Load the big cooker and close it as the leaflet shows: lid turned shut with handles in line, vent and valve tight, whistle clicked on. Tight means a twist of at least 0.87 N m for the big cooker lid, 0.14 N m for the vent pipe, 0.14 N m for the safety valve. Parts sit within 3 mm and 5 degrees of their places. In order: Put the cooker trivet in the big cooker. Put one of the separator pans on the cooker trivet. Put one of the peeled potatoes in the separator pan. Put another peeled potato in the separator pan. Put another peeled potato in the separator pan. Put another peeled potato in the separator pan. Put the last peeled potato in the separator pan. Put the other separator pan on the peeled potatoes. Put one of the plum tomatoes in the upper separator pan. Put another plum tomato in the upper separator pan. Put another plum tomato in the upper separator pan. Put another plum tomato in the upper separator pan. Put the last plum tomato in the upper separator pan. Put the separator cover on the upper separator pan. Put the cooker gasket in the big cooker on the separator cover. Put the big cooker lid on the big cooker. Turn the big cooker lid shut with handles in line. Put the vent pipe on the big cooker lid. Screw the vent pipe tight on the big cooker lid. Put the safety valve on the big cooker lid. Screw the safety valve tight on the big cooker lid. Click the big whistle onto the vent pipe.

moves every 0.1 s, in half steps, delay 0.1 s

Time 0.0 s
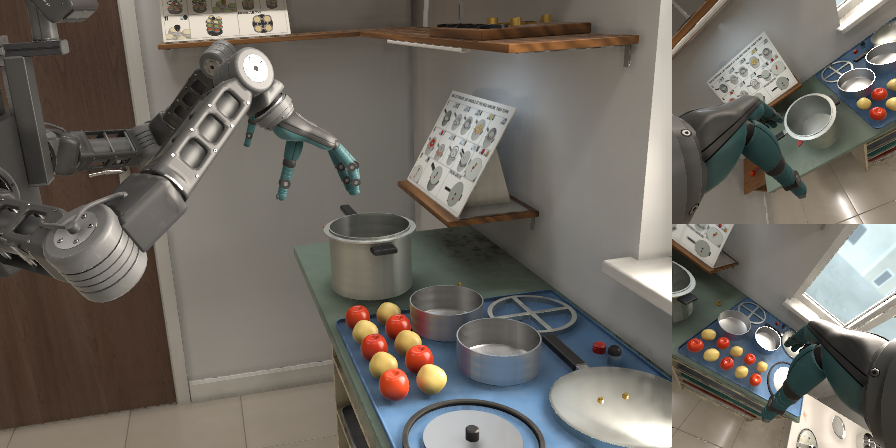C519 R491580519501600500598499522096t515488623i521606624m504606625r487607622e422579449 L459583647500600500402500479096t515512623i521394624m504394625r487393622e374588682

hold
R500494500 L500494500
R500480500e500482500 L500480500e500482500
R500464500e500464500 L500464500e500464500
R500454500e500454500 L500452500e500454500
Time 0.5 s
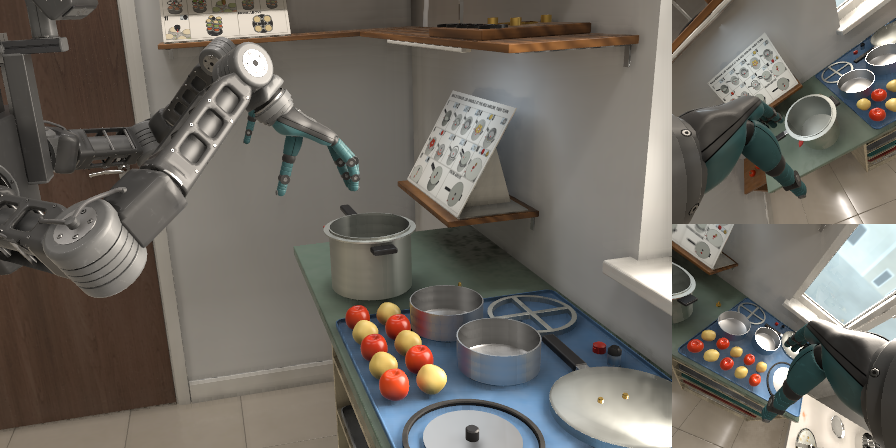C519 R491575519501600500598499522096t515488623i521606624m504606625r487607622e422575449 L459578647500600500402500479096t515512623i521394624m504394625r487393622e374584682

R500454500e501454502 L500452500e502454499
R500456500e500456500 L500456500e500456500
R500468500e498464497 L500470500e497464502
R500486500 L500488500
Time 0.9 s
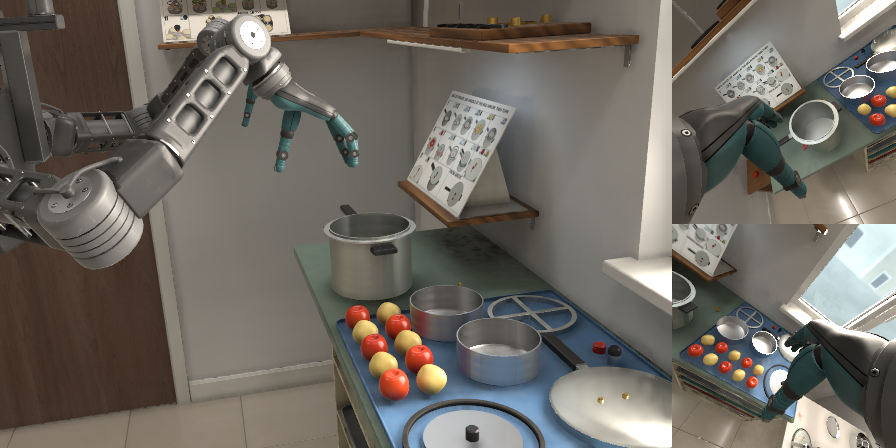C519 R491567519501600500598499522096t515488623i521606624m504606625r487607622e422568449 L459570647500600500402500479096t515512623i521394624m504394625r487393622e374577682

hold
hold
hold
hold
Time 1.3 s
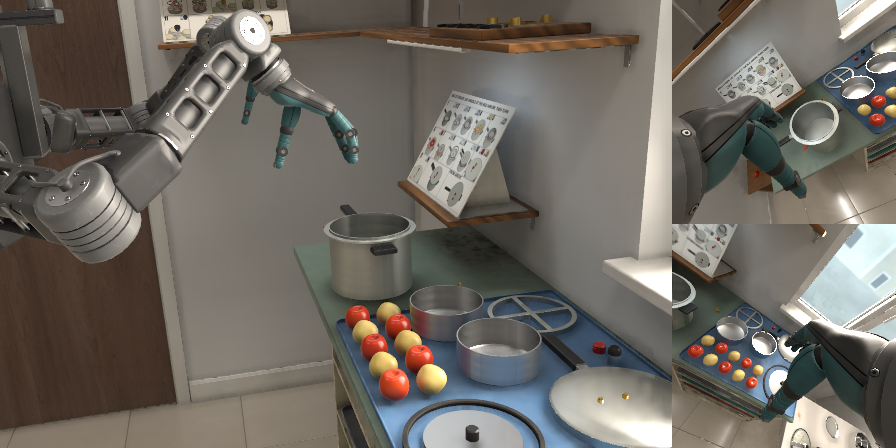C519 R491566519501600500598499522096t515488623i521606624m504606625r487607622e422566449 L459569647500600500402500479096t515512623i521394624m504394625r487393622e374575682

B501500501
B506500508
B516500520
B528499535
B539498548
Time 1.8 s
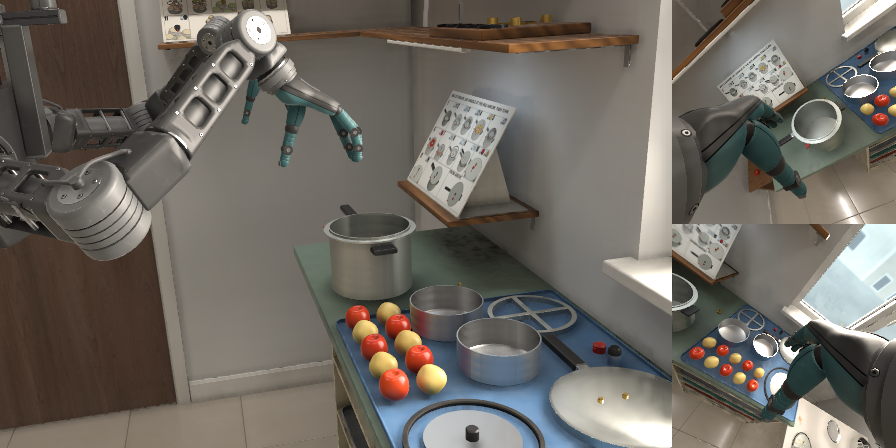C519 R496566526501600500597499525096t515488623i521606624m504606625r487607622e434566456 L459570653500600500403500475096t515512623i521394624m504394625r487393622e372575685

B548497559
B555495567
B559492572
B559488574
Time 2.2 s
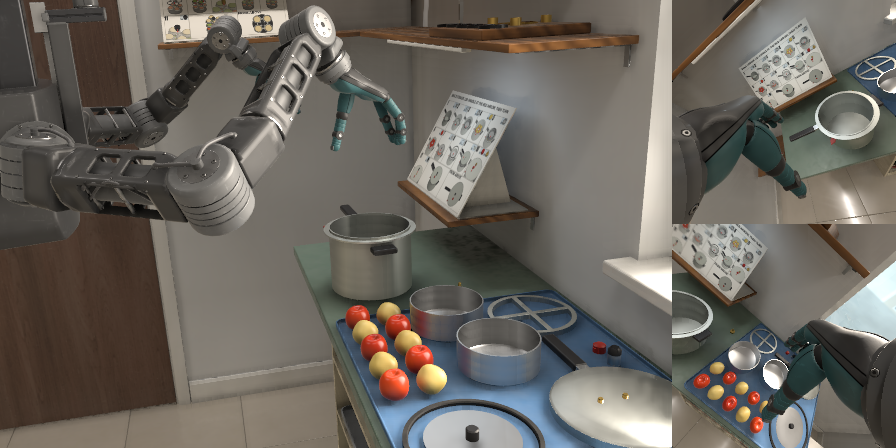C519 R516566555501600500592499540096t515488623i521606624m504606625r487607622e463566474 L460569675500600500408500461096t515512623i521394624m504394625r487393622e370575692

B556484573
B552483568
B545483560
B536484549
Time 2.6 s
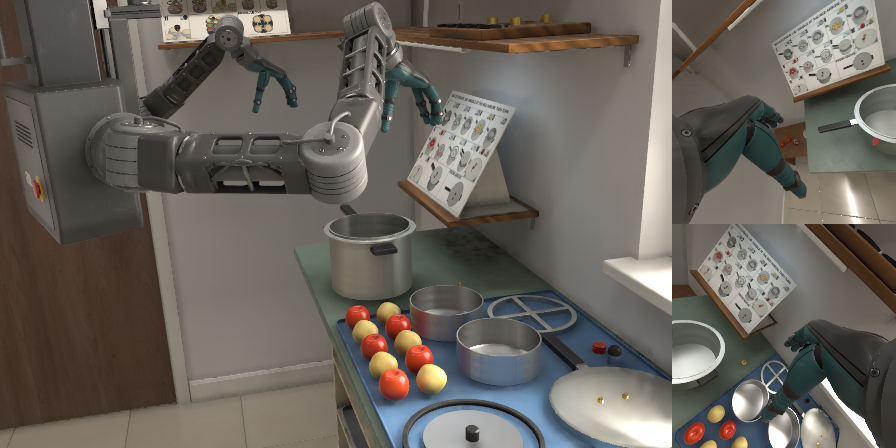C519 R538566595501600500581499559096t515488623i521606624m504606625r487607622e503566504 L457569700500600500419500442096t515512623i521394624m504394625r487393622e365575698

B526487537
B515492523
B506497509
hold
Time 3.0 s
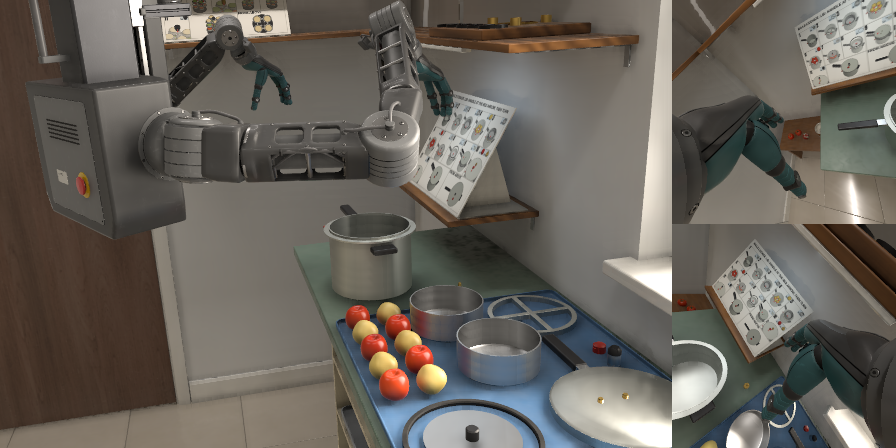C519 R546566618501600500573499568096t515488623i521606624m504606625r487607622e523566523 L454569712500600500426500432096t515512623i521394624m504394625r487393622e362575698

hold
hold
hold
R502504499t500501500i500499500m500499500r500499500
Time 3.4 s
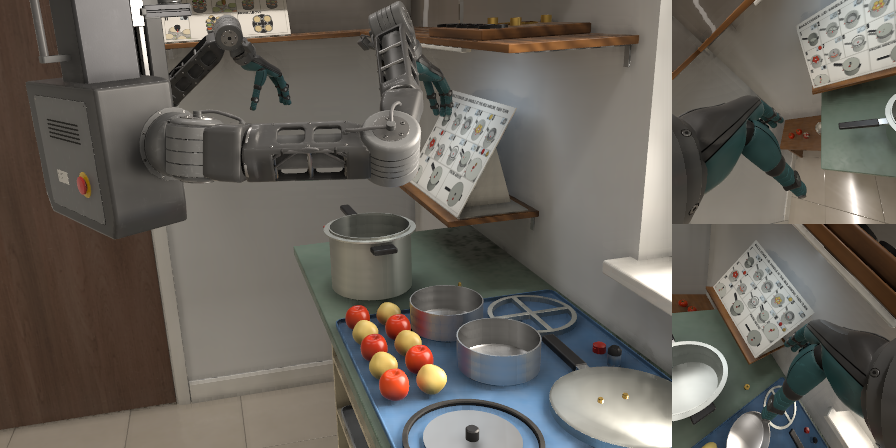C519 R546566617501600500573499568096t515488623i521606624m504606625r487607622e522566522 L453569711500600500426500433096t515512623i521394624m504394625r487393622e362575698

R514522492500504500500t500512501i500488501m500488500r500488500
R526544485500508500500t500512501i500486501
R537566477500510500500t500514501i500487500m500488500r500489500
R548580471500512500500t500513500i500488500m500488500r500488500
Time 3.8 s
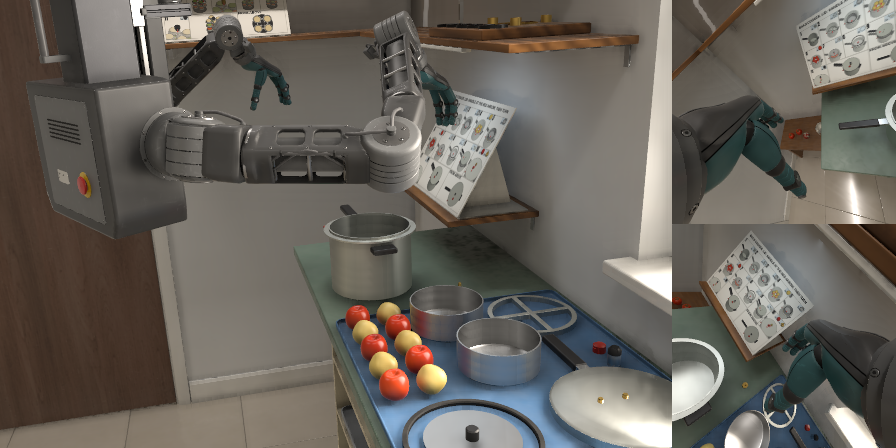C519 R550572615501600500576499565080t515499624i521593625m504595625r488596622e522567520 L454569711500600500426500433096t515512623i521394624m504394625r487393622e363575698

R551588469500514500500t500512500i500488500m500488500r500488500
R551590469500516500500t500512500i500488500m500488500r500488500
R551590469500516500500t500511500i500490500m500488500r500488500
R553588468500514500500i500495500m500495500r500495500
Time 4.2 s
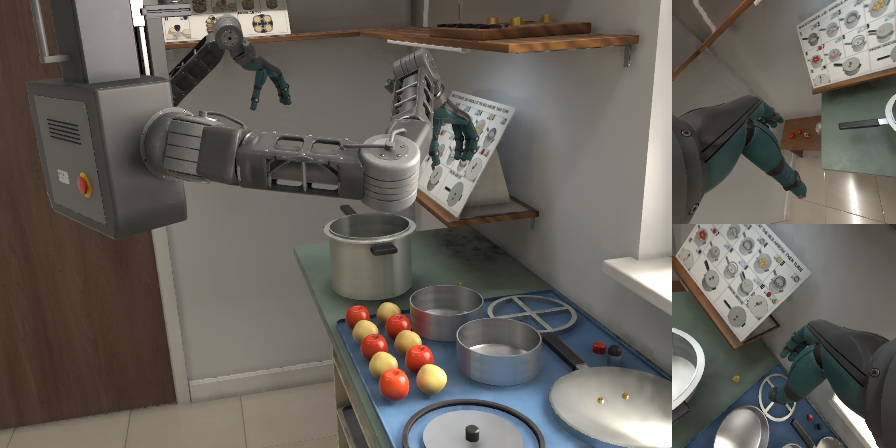C519 R562594608500600500583500556046t515516625i521576625m504579625r488579622e520574509 L453569711500600500426500433096t515512623i521394624m504394625r487393622e363575698

R553588468500514500500t500502500i500497500m500495500r500495500
R551588469500514500500t500498500m500499500
R551588469500514500500t500505499i500495499m500497499
R552588470500514500500t500502500i500499500m500499500
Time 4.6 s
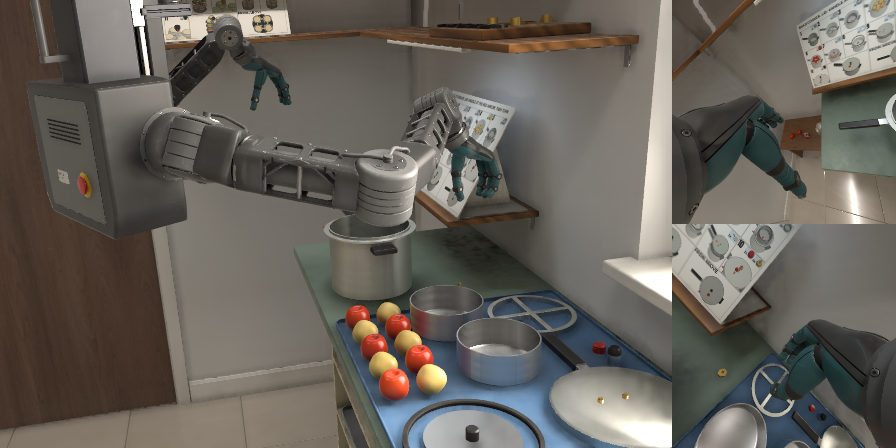C519 R572610602500600500588500548041t515518624i521573625m504575625r488574622e518578506 L453569712500600500426500433096t515512623i521394624m504394625r487393622e363575698

R552588470499514498500t500507499i500497500m500497500
R551588469501514497500t500499500i500502500m500500501
R551588469502516499500i500502500
R551588469500516500500m500501500
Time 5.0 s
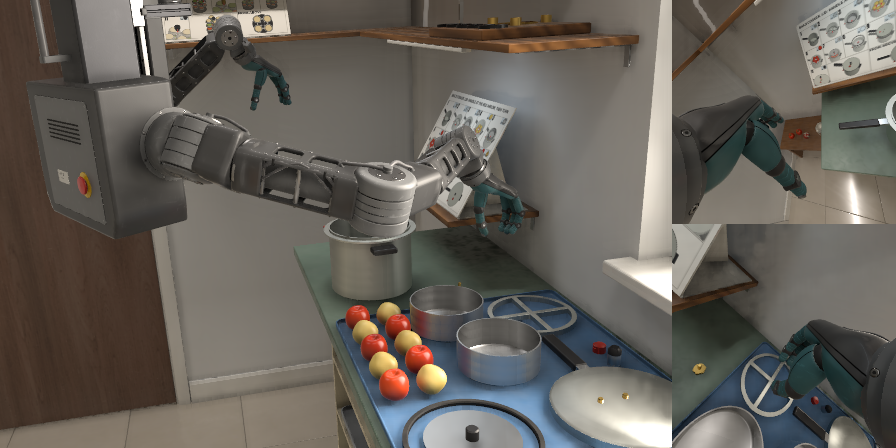C519 R585632594500600500593500537036t515522624i521572625m504573626r488574622e517583505 L453569711500600500426500433096t515512623i521394624m504394625r487393622e363575698

R552586470500514500500
R552586470499514498500
R551588469499514498500
R548584471502514499500
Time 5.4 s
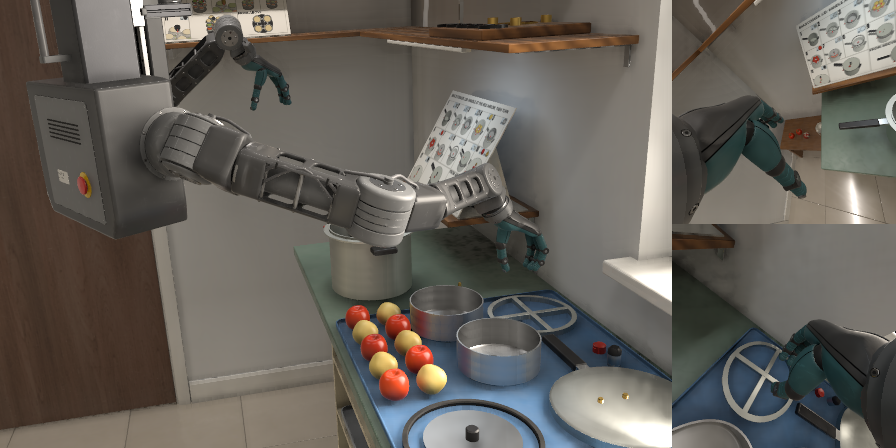C519 R596651588500600500596500527038t515521624i521573625m504574625r488574622e516589510 L454569711499600500426500433096t515512623i521394624m504394625r487393622e363575698

R537568477502512499500
R528546484499508498500
R516522491
hold
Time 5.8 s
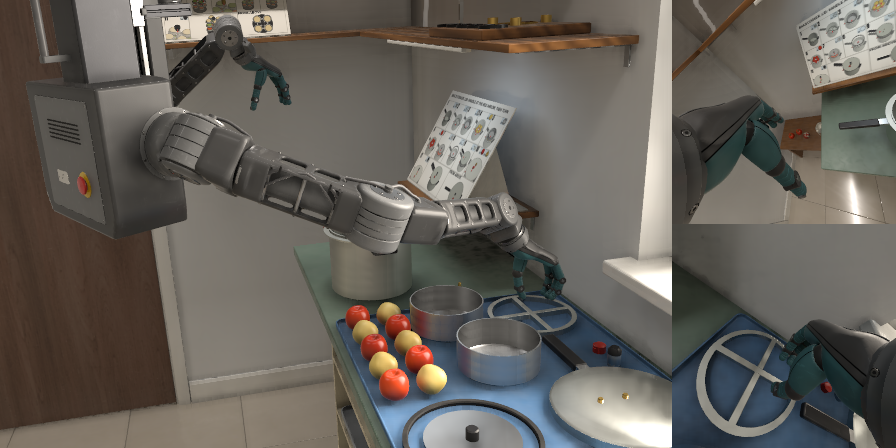C519 R602662584500600500598500521038t515521624i521573625m504574625r488574622e516593515 L453569712499600500426500433096t515512623i521394624m504394625r487393622e363575698

hold
R500500500
R501504502t500504500i500496500m500495500r500495500
R502518503
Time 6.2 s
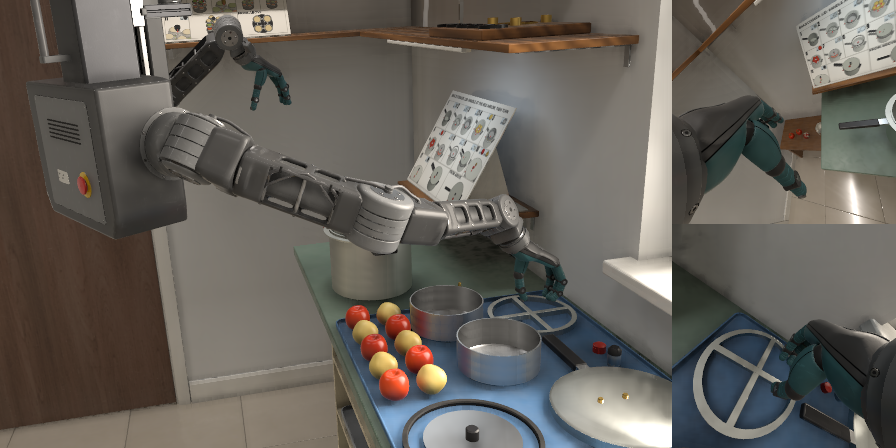C519 R603662584500600500598500521036t515521624i521572625m504572625r488573622e516593515 L454569711500600500426500433096t515512623i521394624m504394625r487393622e363575698

R503536505t500504500i500496500m500495500r500494500
R503548505t500503500i500496500m500495500r500494500
R503548505t500503500i500496500m500495500r500494500
R502542503t500503500i500496500m500495500r500494500
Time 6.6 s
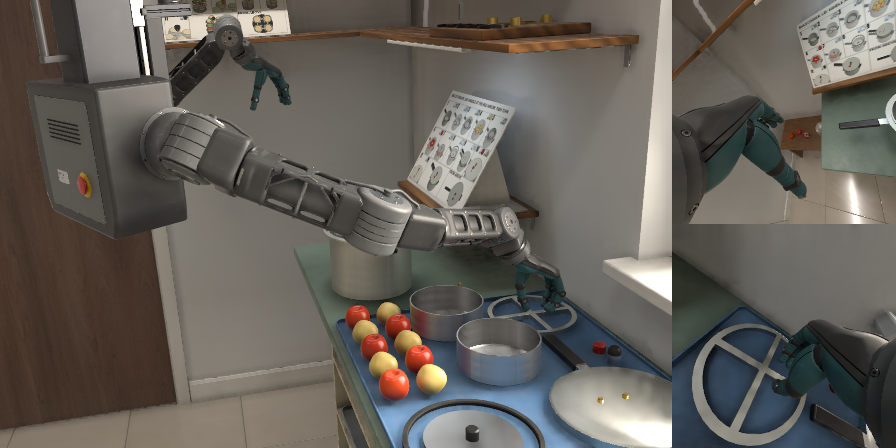C519 R603671585500600500598500521025t515526624i521567625m504565626r488565622e515596521 L453569712499600500426500433096t515512623i521394624m504394625r487393622e363575698

R500532500t500503500i500496500m500495500r500494500
R500518500t500504500i500496500m500495500r500494500
R500506500i500496500m500494500r500494500
Rt500498500i500496500m500494500r500500499
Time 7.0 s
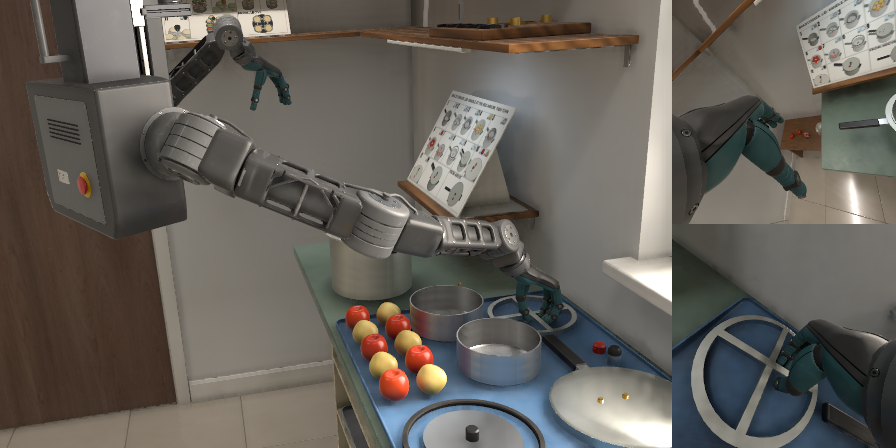C519 R604676585500600500598500521016t515530624i521562625m504559626r487559622e514598523 L454569711500600500426500433096t515512623i521394624m504394625r487393622e363575698

Ri500495500m500497499r500501499
Ri500495500m500500499
Ri500495500
Rt500502500i500499500m500499500
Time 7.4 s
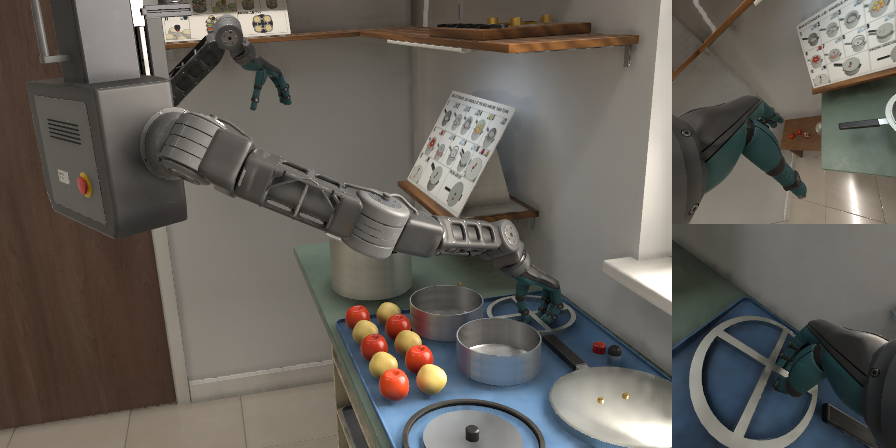C519 R604675585500600500598500521016t515527624i521557626m504558625r487560621e514598523 L454569711500600500426500433096t515512623i521394624m504394625r487393622e363575698

Rt501512498i500495498m500496499r500499500
Rt502525492i499487494m500492497r500497499
Rt504535484i499480490m501489495r501495498
Rt504534482i499479489m501489494r501495498
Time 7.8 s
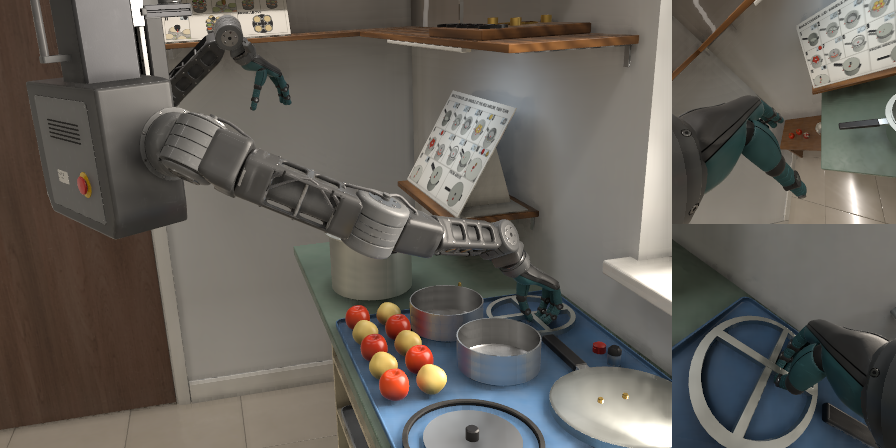C519 R603676585500600500598500521006t515534623i519555625m504556625r488557620e514598523 L453569712500600500426500433096t515512623i521394624m504394625r487393622e363575698

Rt505535482i500477489m501487494
hold
hold
R501480502r500498500
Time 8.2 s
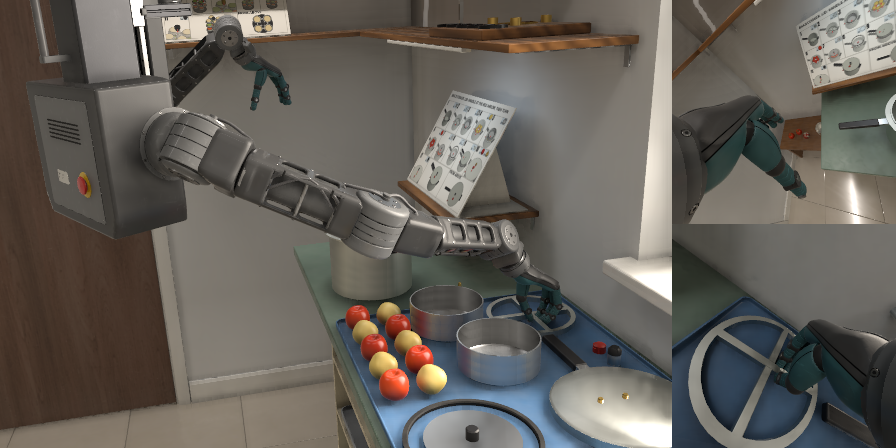C519 R603676585500600500598500521006t516534623i522555625m505555625r488556620e514598523 L454569711500600500426500433096t515512623i521394624m504394625r487393622e363575698

R501458502
R503436501
R502426499
R500436500
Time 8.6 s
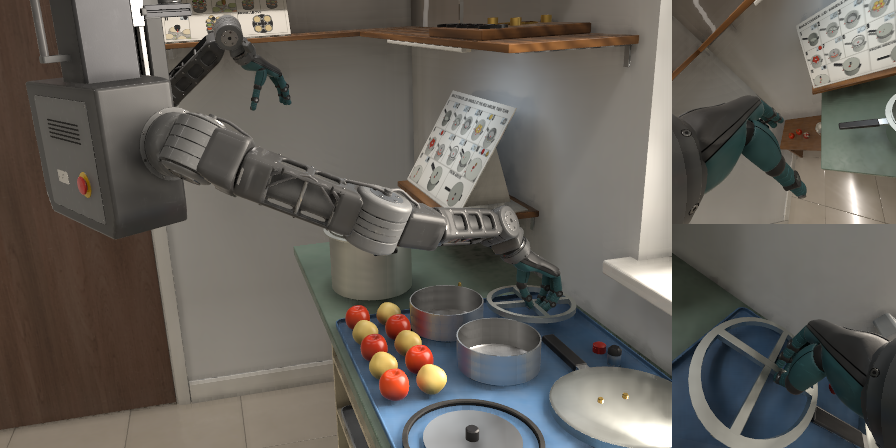C519 R603666585500600500598500521005t517535623i522555625m505555625r488555621e515595519 L453569711500600500426500433096t515512623i521394624m504394625r487393622e363575698

R500456500
R500478500
Rt502534482r500497499
hold
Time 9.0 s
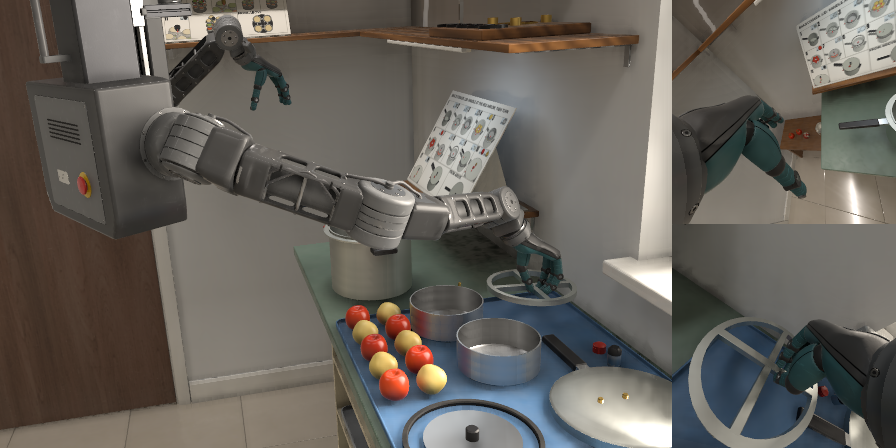C519 R603658585500600500598500521005t517535623i522555625m505555625r488555620e516591516 L453569711500600500426500433096t515512623i521394624m504394625r487393622e363575698

hold
R489478509
R473454518
R462432526
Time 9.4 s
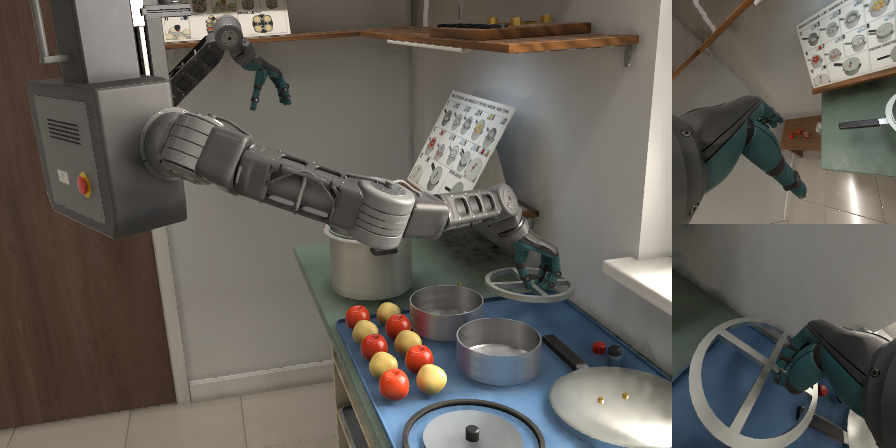C519 R602655586500600500598500521005t517535623i522555625m505555625r488555620e516591515 L453569712499600500426500433096t515512623i521394624m504394625r487393622e363575698

R455420530501500502500
R451414535e503482485
R449414536e502486492
R446418538
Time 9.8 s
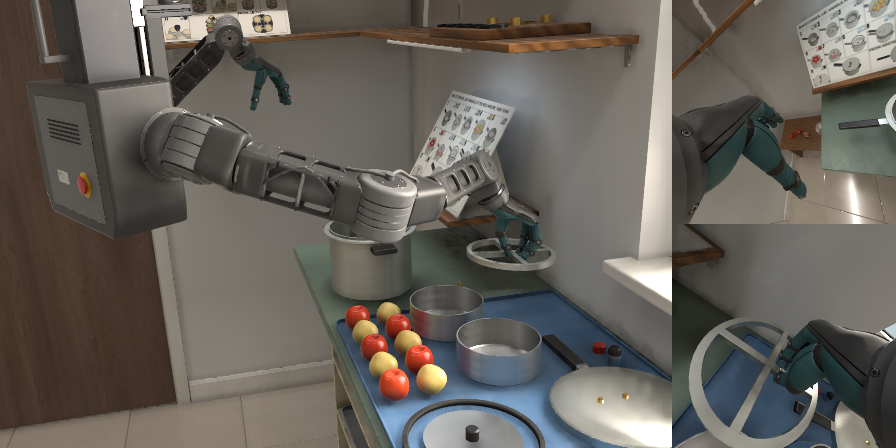C519 R590636594500600500598500521005t517535623i522555625m505555625r488555620e517586510 L453569711500600500426500433096t515512623i521394624m504394625r487393622e363575698

R446424538
R439440542
R430456547
R421476552
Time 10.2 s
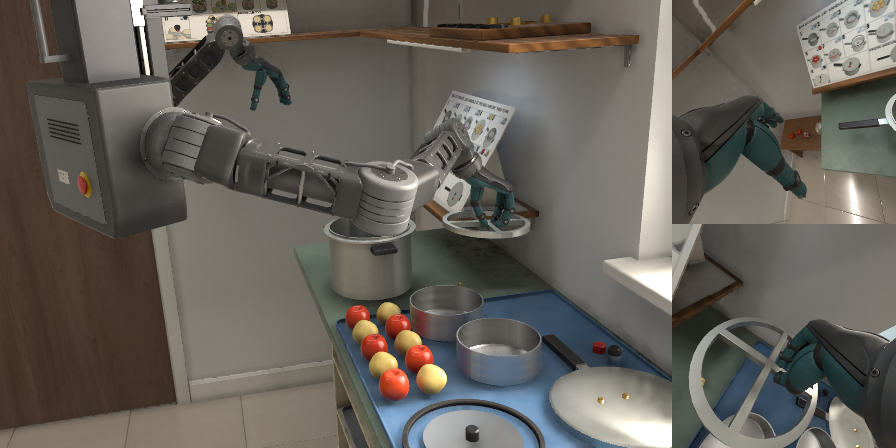C519 R577623602500600500598500521005t517535623i522556625m505555625r488555620e518583512 L454569711500600500426500433096t515512623i521394624m504394625r487393622e363575698

R419490555
R415500557
R413502558
R412502559
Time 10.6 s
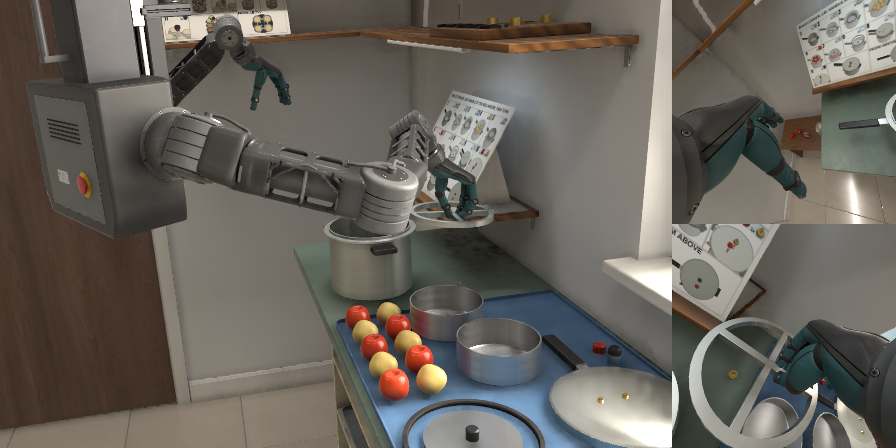C519 R558622614500600500598500521005t517535623i522556625m505555625r488555620e519586519 L453569711499600500426500433096t515512623i521394624m504394625r487393622e363575698

R412502559500498500500t501534483m500487493
R413502558
R413502558
R413504558e496502562
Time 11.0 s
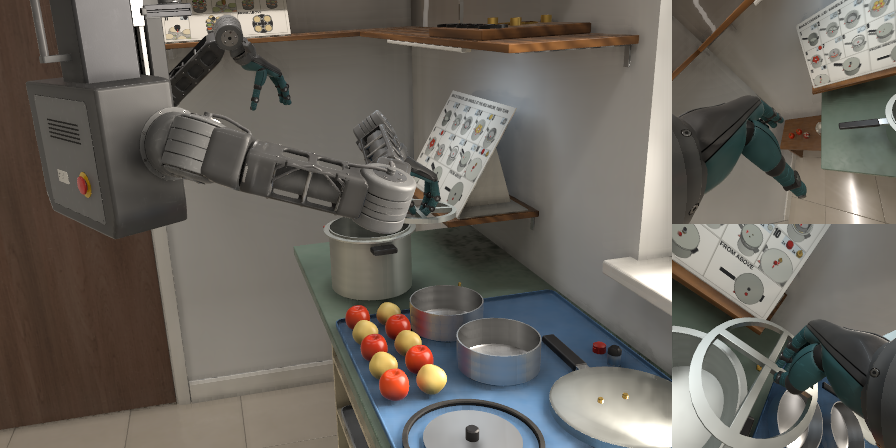C519 R539623627500600500598500521005t517535623i522555625m505555625r488555620e518589530 L453569711499600500426500433096t515512623i521394624m504394625r487393622e363574698

R413508558e499486563
R418518553e500472562
R425526550e497476559
R442526540e494484550
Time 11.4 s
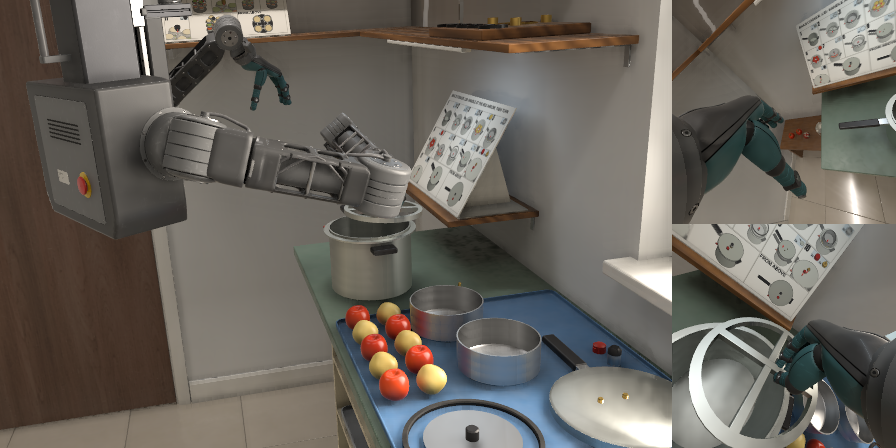C519 R522627639500600500598500521005t517535623i522555625m505555625r488555620e518585543 L454569711499600500426500433096t515512623i521394624m504394625r487393622e363575698

R458520528e495486535
R480512514e498490517
hold
hold
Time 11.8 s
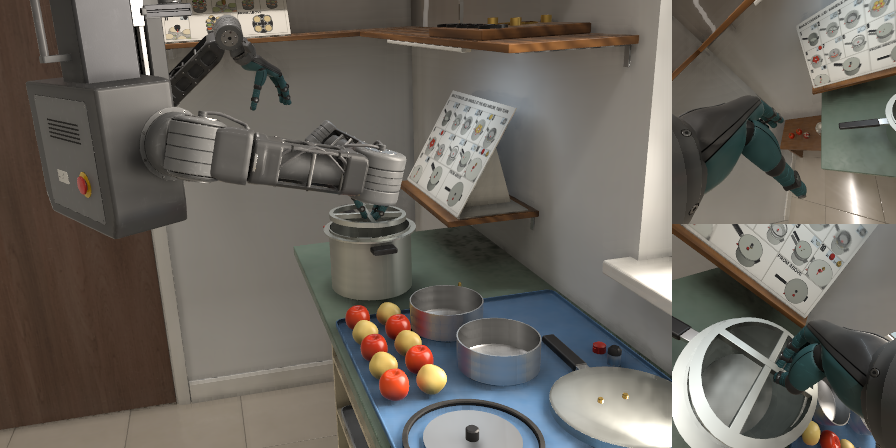C519 R516630642500600500598500522005t517535623i522555625m505555625r488555620e517583548 L453569711499600500426500433096t515512623i521394624m504394625r487393622e363575698

R500498500
R500500500
R504508502502492496500
R507522505505486493500
R507552505502490496500t500533483r501497499
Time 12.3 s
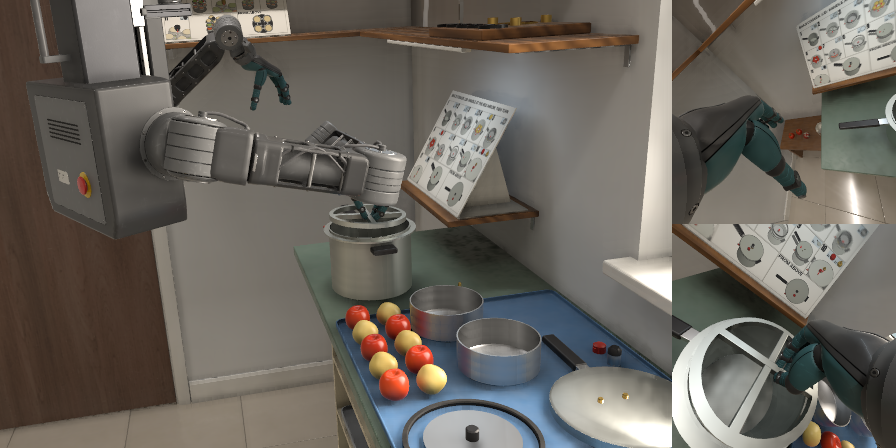C519 R517631643502600502597498525005t517535623i522555625m505555625r488555620e517583547 L453569712500600500426500433096t515512623i521394624m504394625r487393622e363575698

R505580504498494504500
R500596504496498509500
R501596502494500510500
R503578501494500510500
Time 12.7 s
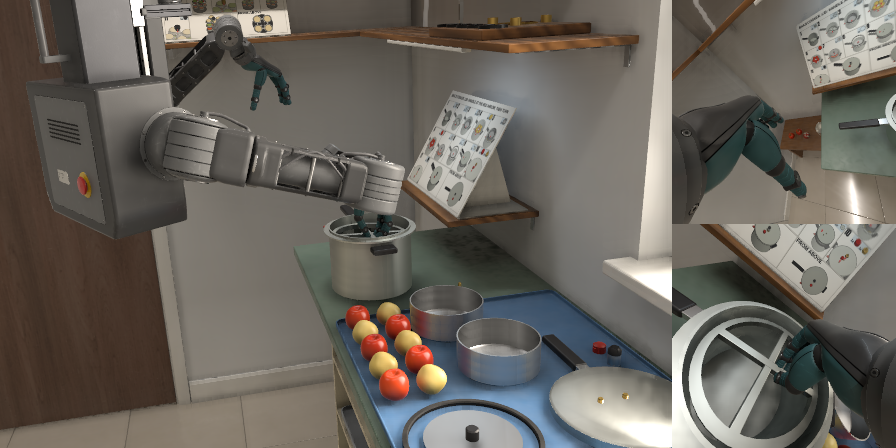C519 R517649644499600499596502529005t517535623i522555625m505555625r488554620e515590548 L453569711499600500426500433096t515512623i521394624m504394625r487393622e363575698

R503554501496500509500
R502526499
R500506500
hold
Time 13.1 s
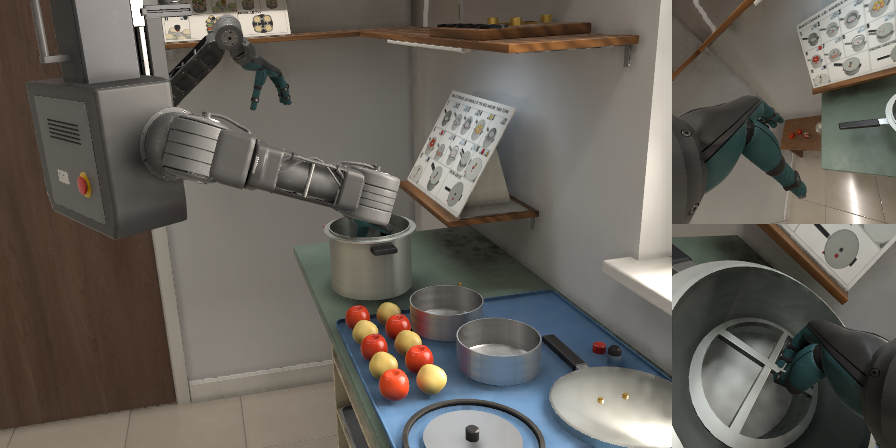C519 R517659644494600496596507529005t517535623i522555625m505555625r488554620e513593549 L453569711499600500426500433096t515512623i521394624m504394625r487393622e363575698

hold
hold
R501518502498500504500t499531486i498479490
R502538503494500510500t498525489i498483492m500490494r500498499
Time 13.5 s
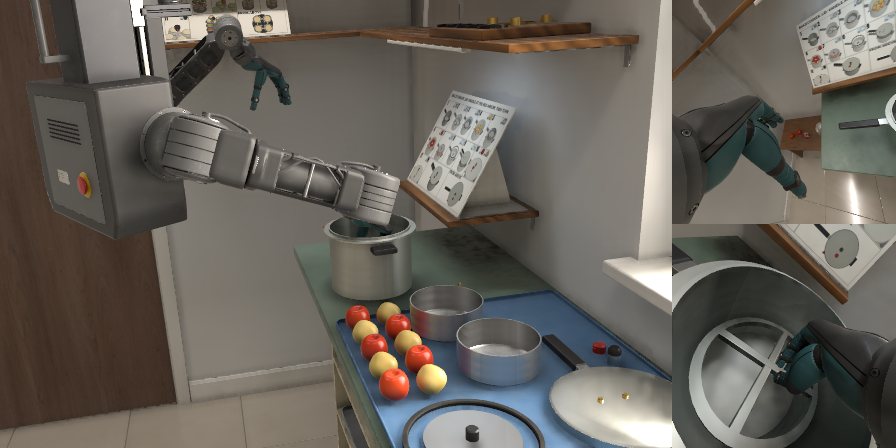C519 R517660644493600496595508529005t517535623i521556625m505555625r488554620e513593549 L454569711500600500426500433096t515512623i521394624m504394625r487393622e363575698

R501548502493498513500t497521492i499485493m500491495r500499500
R504546502493498513500t497519493i500486494m500492496
R503538501494500510500t497517494m500493496r499500500
R501528502497500506500t497516494i499489495m499494497
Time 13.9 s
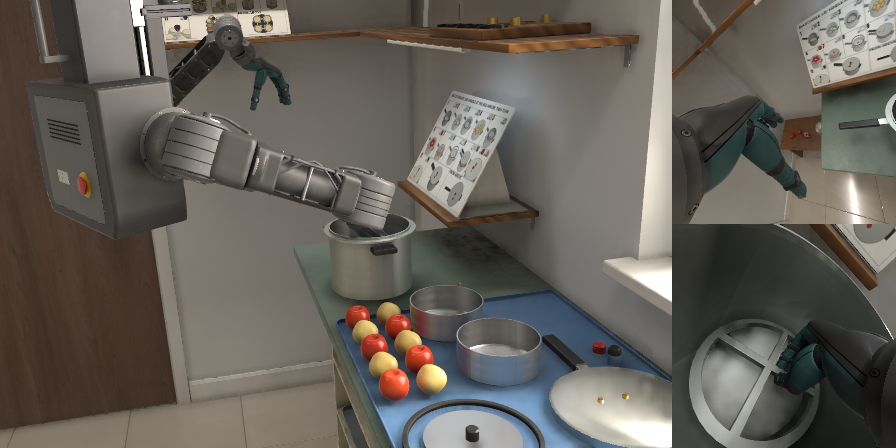C519 R517670644484598491594518529007t515533624i521555625m505554625r488555621e511596552 L454569711499600500426500433096t515512623i521394624m504394625r487393622e363575698

R503524501498500505500t498516495i500490496r500499500
R500520500500500504500t498515495i500491497m500495498
R500512500t499516495i500492497
Ri499493497m501496498
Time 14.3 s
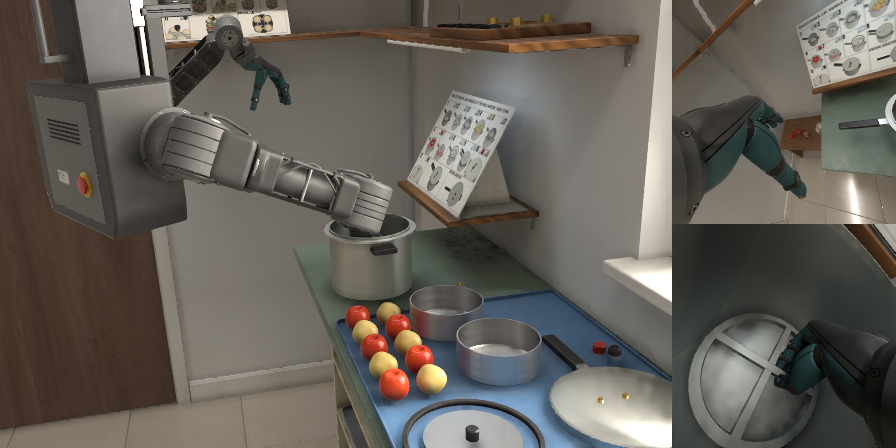C519 R518674644481598490593521529008t514531624i521554625m504554625r488555621e510598553 L454569711500600500426500433096t515512623i521394624m504394625r487393622e363575698

hold
R500498500498500501500t500516495i499494498
hold
hold
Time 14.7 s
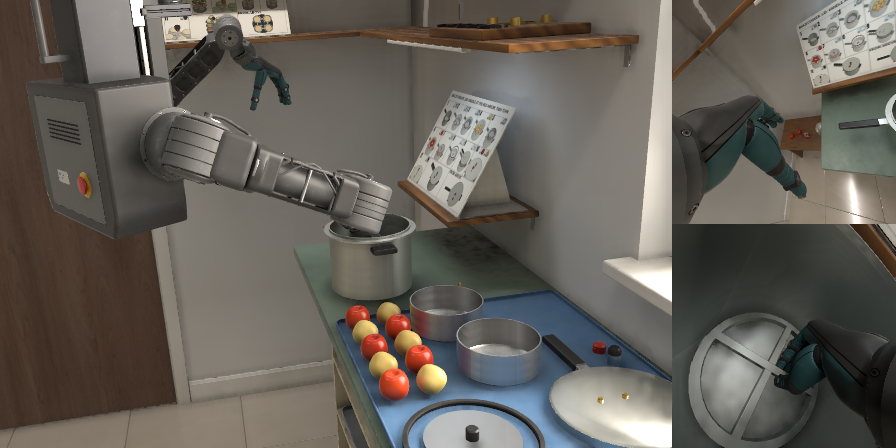C519 R518674644481598490593521528008t514531624i520554625m504555625r488555621e510598553 L454569712500600500426500433096t515512623i521394624m504394625r487393622e363575698

R501498502500504500500
R503498505500510500500
R505498504500512500500
R504498502500510500500
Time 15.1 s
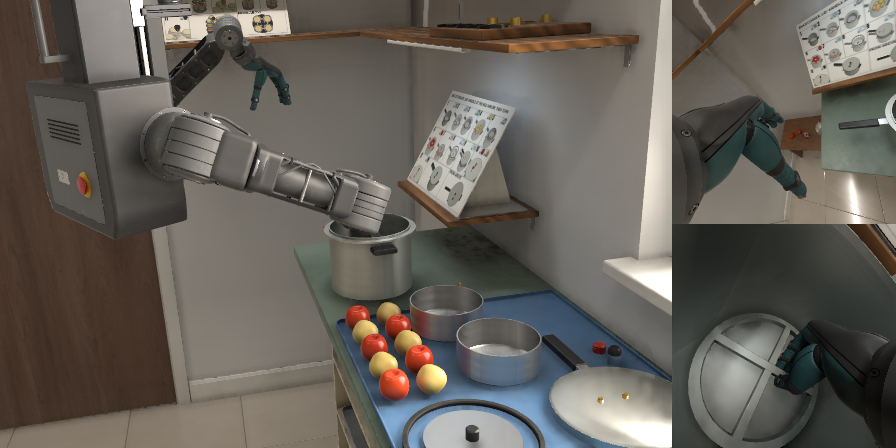C519 R518674645480598491595521524008t514531624i520554625m504555625r488555621e509598554 L453569711499600500426500433096t515512623i521394624m504394625r487393622e363575698

R503500501
Rt502516495
hold
hold
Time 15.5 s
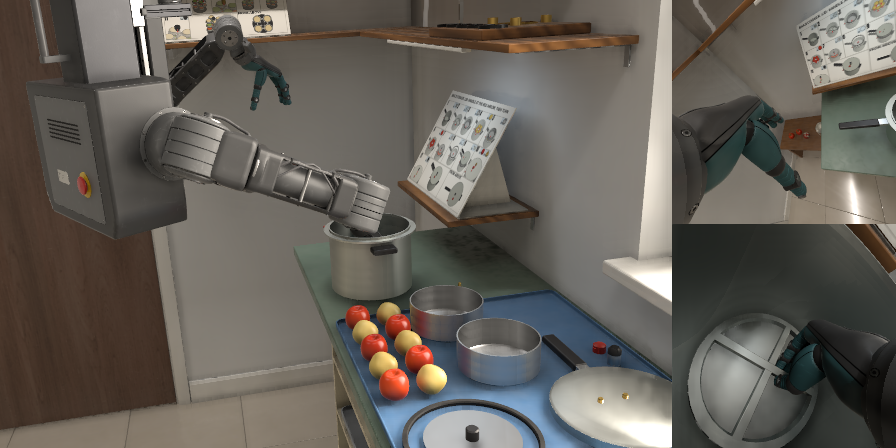C519 R518674645480598491595521521008t514531624i520554625m504555625r488555621e509598555 L453569711500600500426500433096t515512623i521394624m504394625r487393622e363575698

R499498498498504501500
hold
R499500498501504502500
hold
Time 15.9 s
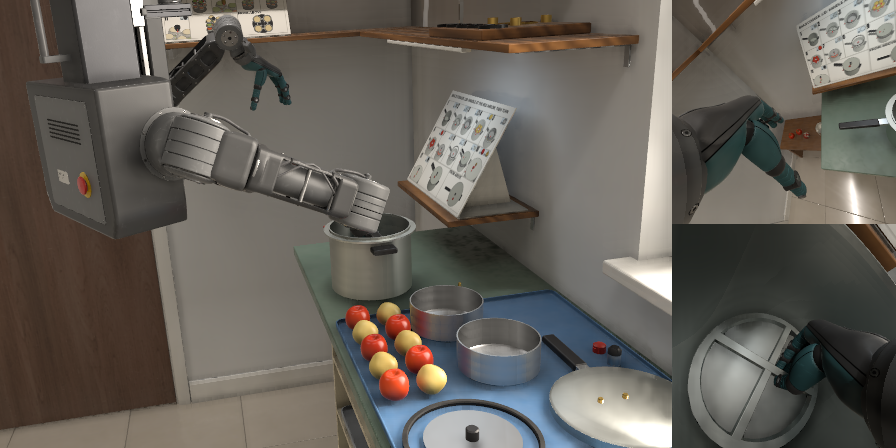C519 R518674645479598492596522519008t514531624i520554625m504555625r488555621e509598555 L453569712500600500426500433096t515512623i521394624m504394625r487393622e363575698

Ri500494498m500496499r500498499
Rt502516495
Rt502512496i500496498m500497499r500499499
Rt500504499i500498499m500499499r500499500
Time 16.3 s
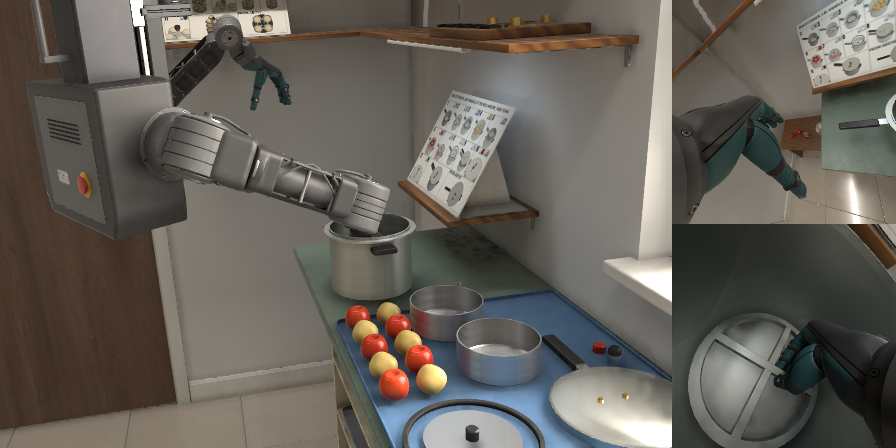C519 R518674645479598492596522519008t515531624i521554625m504555625r488554621e509598555 L453569712500600500426500433096t515512623i521394624m504394625r487393622e363575698

Rt500499500i500501500m500501500r500502500
Rt500497500i500503500m500503500r500504500
Rt500495500i499505500m500505500r500506500
Rt500485500i500519501m500514500r500519501
